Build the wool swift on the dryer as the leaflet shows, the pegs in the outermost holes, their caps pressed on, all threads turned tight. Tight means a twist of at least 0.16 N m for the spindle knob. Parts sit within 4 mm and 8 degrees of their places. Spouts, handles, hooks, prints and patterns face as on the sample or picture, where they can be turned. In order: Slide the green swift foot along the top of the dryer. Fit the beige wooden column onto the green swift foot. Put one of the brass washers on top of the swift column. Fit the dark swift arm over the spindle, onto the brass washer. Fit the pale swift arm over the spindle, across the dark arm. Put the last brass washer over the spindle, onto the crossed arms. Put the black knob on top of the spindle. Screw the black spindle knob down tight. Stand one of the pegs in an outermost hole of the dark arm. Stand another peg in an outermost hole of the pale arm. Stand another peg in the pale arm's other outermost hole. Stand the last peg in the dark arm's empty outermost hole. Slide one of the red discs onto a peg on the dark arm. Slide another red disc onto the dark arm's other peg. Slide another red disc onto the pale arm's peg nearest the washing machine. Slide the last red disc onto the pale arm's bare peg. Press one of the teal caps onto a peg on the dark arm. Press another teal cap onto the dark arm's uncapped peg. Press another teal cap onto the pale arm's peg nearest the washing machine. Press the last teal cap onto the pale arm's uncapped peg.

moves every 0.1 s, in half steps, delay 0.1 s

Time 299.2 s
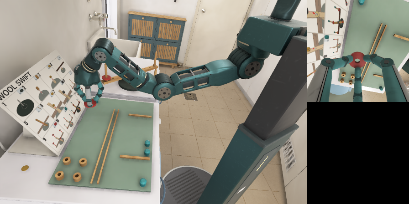C536 R447616399500600502596501471032t500477652i522513652m478513652e518595401

R520476525499510499500
hold
R501498499501500499500
R500500497
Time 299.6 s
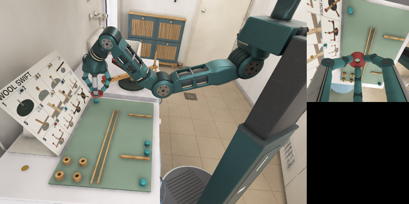C536 R451610405500600500593500463032t500477652i522513652m478513652e518595404

hold
hold
B500500494
B501500485
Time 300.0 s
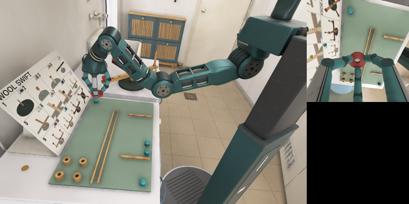C536 R451610405500600501593500464032t500477652i522513652m478513652e518595404

B501500472
R500500503 B502500461
R500500506 B502500450
B503500441
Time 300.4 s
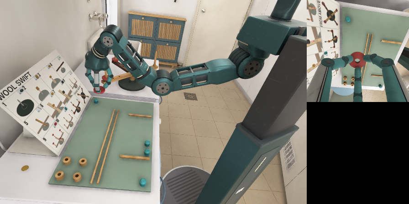C536 R452610416501600501590500457032t500477652i522513652m478513652e518595410

B503500433
R501498501 B503500427
B503500422
B503500419
